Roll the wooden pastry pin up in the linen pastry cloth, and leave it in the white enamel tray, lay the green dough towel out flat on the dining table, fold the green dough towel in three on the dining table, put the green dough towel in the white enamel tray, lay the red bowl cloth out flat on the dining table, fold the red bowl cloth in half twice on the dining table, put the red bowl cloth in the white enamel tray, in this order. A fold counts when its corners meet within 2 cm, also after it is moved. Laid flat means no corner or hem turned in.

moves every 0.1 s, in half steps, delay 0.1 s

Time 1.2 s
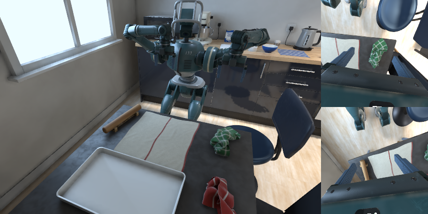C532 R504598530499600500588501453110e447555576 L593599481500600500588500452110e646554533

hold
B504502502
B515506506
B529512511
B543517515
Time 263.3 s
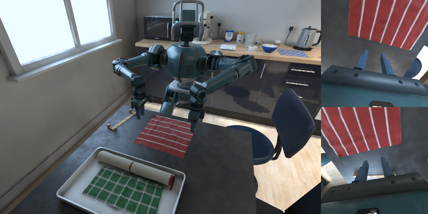C532 R471651465500600500462500408036e432599530 L541652437500600500538500592036e605575470

R534550516501502498500 L485546533
R526534511 L490532522
R515518506 L493518512
R505506503
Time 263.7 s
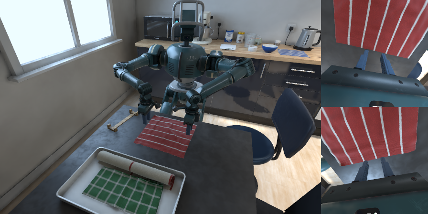C532 R478662469500600500461500408036e433605529 L537662444500600500538500592036e603578468

hold
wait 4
L501500498
hold
hold
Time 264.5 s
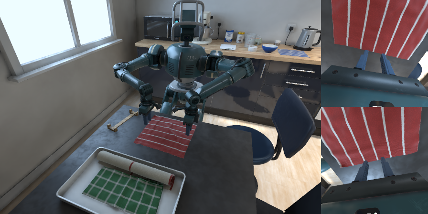C532 R479663469501600500461500408036e433605529 L537663444500600500539500592036e602578468

L500500500500502500500
hold
R500502500 L500502500
R500508500 L499510502
R500518500 L501522503
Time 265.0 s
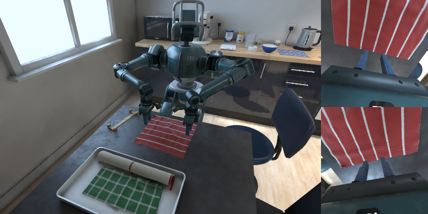C532 R479663469501600500461500408036e433605529 L537663444500600500539500592036e602579468

R500532500 L503536504
R500542500 L503546504
R498544499 L501546503e498534492
R501538498 L499540502
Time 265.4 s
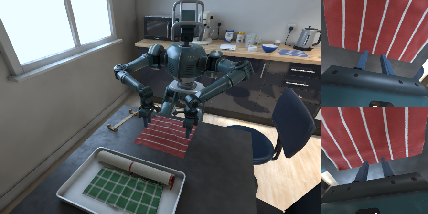C532 R479669469501600500461501408036e434608529 L537669445500600500539500592036e602582467

R500528500499500502500 L502528501
R500516500 L500518500
R499510502
hold
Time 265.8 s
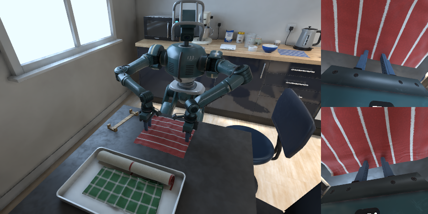C532 R479674469500600500461500408036e434610529 L537675445500600500539500592036e601586466

hold
R497508496501500498490 L498504495500500500490
R494506490500500500490 L495504488500500500490
R494506486500500500490 L494504486500500500490
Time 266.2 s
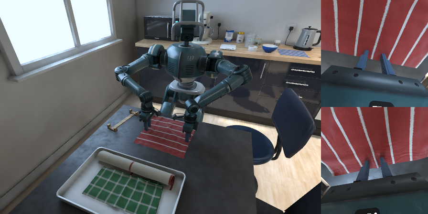C532 R479674468500600500461500408026e435610528 L537675445500600500539500592031e601586466

R494506486500500500490 L494504486500500500490
R493506487500500500490 L494504486500500500490
R495506488500500500492 L495504488500500500491
R496504491500500500494 L498502492500500500492
